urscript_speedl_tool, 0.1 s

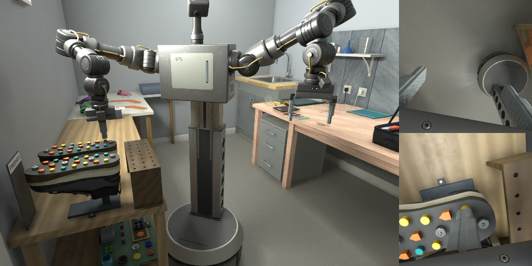R -405 354 951, 0 100 0, 94 0 34, 0. L 374 241 793, 0 100 0, -95 0 33, 110. Base. Camera 569, 0 34 94, 100 1 0

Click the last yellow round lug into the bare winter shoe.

speedl(in_tool([0.001, -0.001, -0.066, 0.00, 0.00, 0.00]), a=5) # right
rq_move(185) # right
speedl(in_tool([0.000, 0.000, 0.000, 0.00, 0.00, 0.00]), a=5) # left
rq_move(0) # left
set_base([0.000, 0.000, 0.00])
